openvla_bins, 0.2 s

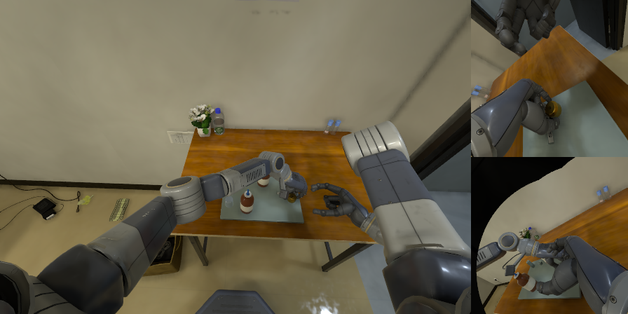R 258 135 589, -94 2 33, 21 -72 66, 68, tips 15 5 124, 24 88 126, 6 89 125, -10 40 66, -21 39 60. L 231 162 749, 0 67 74, -100 4 -4, 23, tips 15 -20 124, 15 -73 126, 6 -43 74, -10 -40 66, -21 -39 59. Base. Camera 692, 0 -67 -74

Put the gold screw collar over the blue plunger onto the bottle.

128 128 128 128 128 128 182 128 128 128 128 128 128 128 128 128 128 128 128 128 128 128 128 128 129 128 128 128 45 128 126 128 128 131 128 128 128 128 128 128 128 128 128 128 128 128 128
